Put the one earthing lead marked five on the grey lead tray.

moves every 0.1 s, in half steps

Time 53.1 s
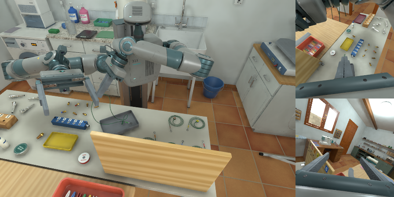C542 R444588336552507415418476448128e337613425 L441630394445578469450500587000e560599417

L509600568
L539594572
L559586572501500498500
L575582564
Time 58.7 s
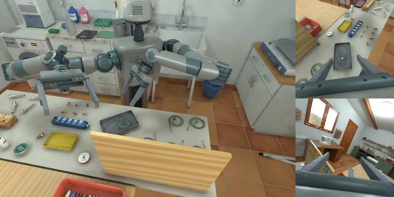C542 R445588336552507415418476448128e337614424 L471650412450581470448499585100e587612422

hold
hold
hold
hold
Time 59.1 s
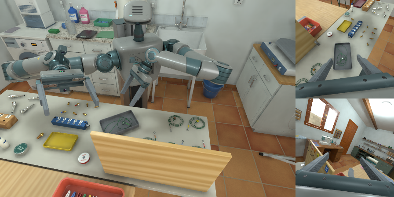C542 R445588336552507415418476448128e337614424 L471650412450581470448499585100e587612422

done
